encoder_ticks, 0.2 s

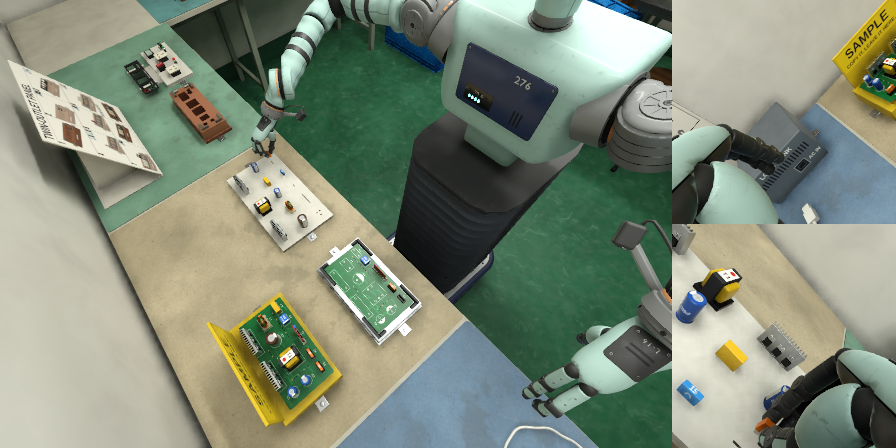R joints 4 82 -18 110 63 -46 50, 437 -435 59, 4 0 -100, 100 1 4, 1, tips 13 33 104, 17 46 106, 3 47 105. L joints 82 104 -57 121 113 -81 66, 442 346 346, 0 0 -100, -100 0 0, 81, tips 13 10 103, 18 -89 104, 3 -90 105. Torso joints 273. Base. Camera 645 225 767, -26 -41 -87, -78 62 -7
2090,2979,1840,3302,2765,1520,2619,1,13,33,104,17,46,106,3,47,105,2979,3236,1403,3426,3330,1124,2801,81,13,10,103,18,-89,104,3,-90,105,273,0,0,2048

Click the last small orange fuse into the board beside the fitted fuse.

2117,2987,1845,3362,2768,1447,2695,0,14,45,99,17,38,103,4,43,103,2979,3236,1403,3425,3330,1124,2801,81,13,10,103,18,-89,104,3,-90,105,273,0,0,2048
